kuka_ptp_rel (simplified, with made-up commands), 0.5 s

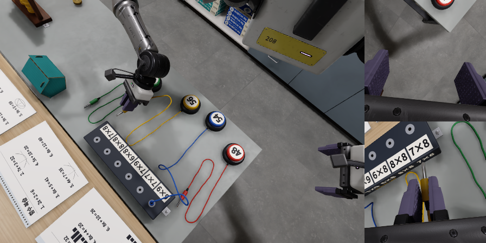R joints 42 76 -58 129 36 -79 -82, 452 -414 141, 53 -29 -79, -64 -75 -15, 13. L joints 72 45 -54 116 -83 100 -14, 454 170 291, -5 -31 -95, -99 -11 8, 94. Torso joints 491. Base. Camera 728 -180 775, -43 -6 -90, -40 91 13

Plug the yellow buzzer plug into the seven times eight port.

R: PTP_REL {A1 7.78, A2 -6.90, A3 7.56, A4 -26.17, A5 37.18, A6 -5.02, A7 -5.93}
R: GRIP(0.0)
